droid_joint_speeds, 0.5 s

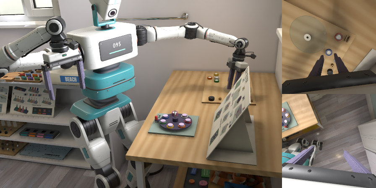R joints 168 84 -129 128 -59 115 -131, 262 -359 304, 0 0 -100, 0 -100 0, 128. L joints 87 66 -99 56 -76 85 -128, 462 547 61, -8 -16 -98, 90 -44 0, 44. Torso joints 337. Base. Camera 1287 -889 748, -68 61 -40, 69 72 -7

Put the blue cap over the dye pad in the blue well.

[0.00, 0.00, 0.00, 0.00, 0.00, 0.00, 0.00, 0.00, -0.12, -0.04, 0.00, -0.06, 0.03, -0.11, -0.04, 0.66, 0.000, 0.000, 0.000, 0.000]
